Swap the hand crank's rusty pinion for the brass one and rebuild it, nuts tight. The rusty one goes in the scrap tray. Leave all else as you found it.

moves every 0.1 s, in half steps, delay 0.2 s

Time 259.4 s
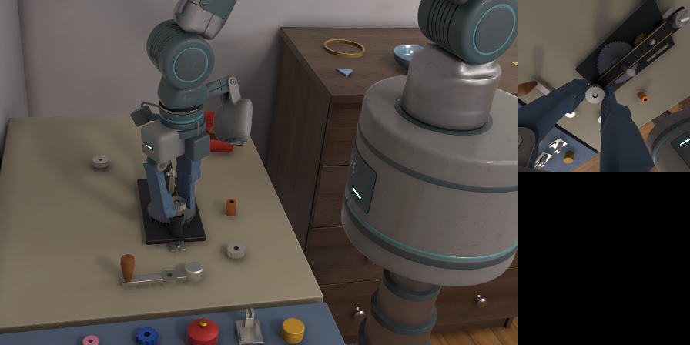C531 R485645463505600505573493568027e530502483

R504496496498536500500
R502496500498514500500
hold
hold
R502496498502530500500
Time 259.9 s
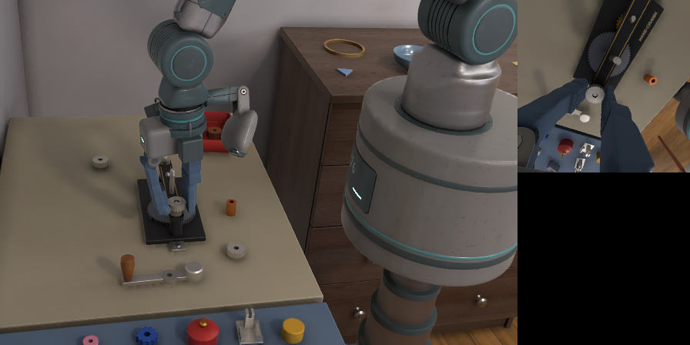C531 R486645462506600502591494541027e530502483

R504496496502554500500
R502498496500544500500
hold
hold
R502498498500532500500
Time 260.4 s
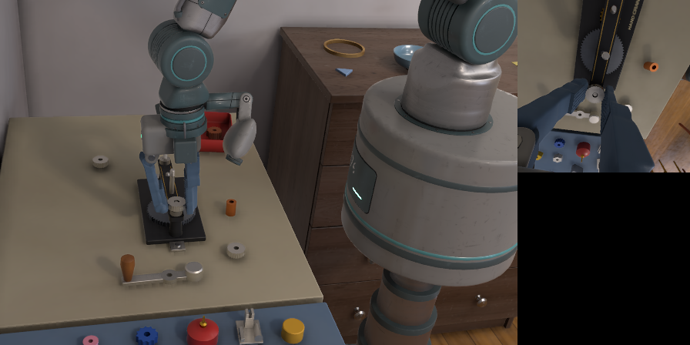C531 R486645462506600501598494518027e530502483

R502498494500556500500
R502498496500546498500
R500498500500520498500
hold
hold
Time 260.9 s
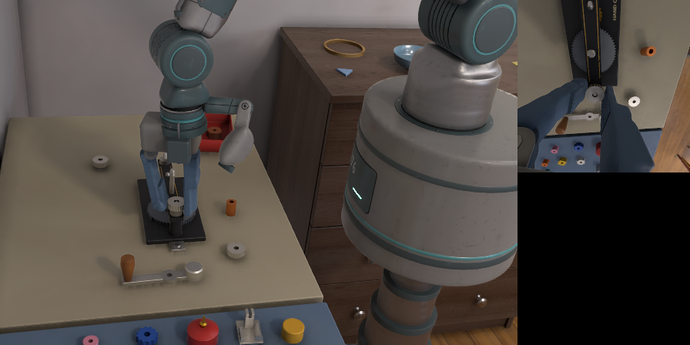C531 R486645461506600499599494492028e530502483

R500498502500502500510
R500498502500502500508
hold
hold
hold
hold
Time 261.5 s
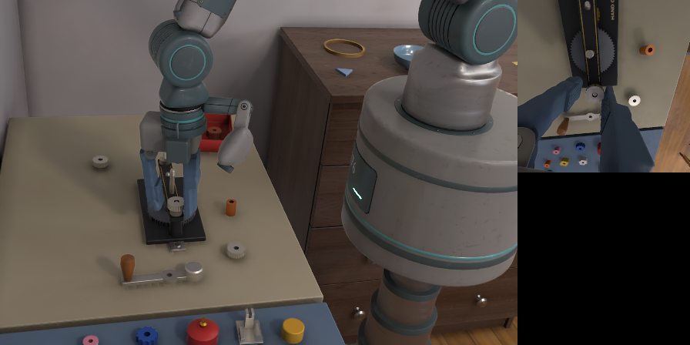C531 R486645461507600499599493490036e530502483

R502488502
R504476502
R504458502
R502448504
R492446516500494500500
R478454530500488500500
